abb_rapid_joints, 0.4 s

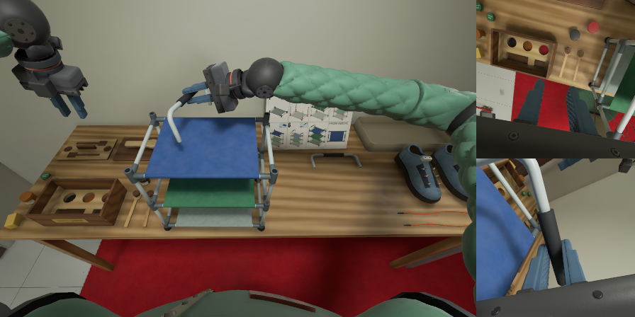R joints 76 39 -80 127 67 -28 -63, 613 131 1244, 18 93 -33, 26 28 92, 17. L joints 110 78 -100 131 -89 99 -129, 560 424 1230, 5 15 -99, -1 -99 -15, 30. Torso joints 803. Base. Head 0 50. Camera 136 2 1560, 63 0 -77, 0 -100 0
T_ROB_R: MoveAbsJ [76.3,39.1,-79.8,127.1,67.1,-27.8,-62.6], vmax, fine, tool0;
T_ROB_R: g_MoveTo 17.4;
T_ROB_L: MoveAbsJ [109.7,78.0,-100.5,130.8,-89.1,99.2,-128.8], vmax, fine, tool0;
T_ROB_L: g_MoveTo 30.0;
Set_torso [802.9];
Set_base [0.0,0.0,0.0];
Set_head [0.0,50.4];

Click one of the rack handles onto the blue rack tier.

T_ROB_R: MoveAbsJ [71.2,28.2,-78.5,125.5,56.2,-22.4,-65.0], vmax, fine, tool0;
T_ROB_R: g_MoveTo 0.0;
T_ROB_L: MoveAbsJ [109.8,78.0,-100.4,130.8,-88.9,99.3,-128.7], vmax, fine, tool0;
Set_torso [801.7];
Set_head [-0.1,50.3];
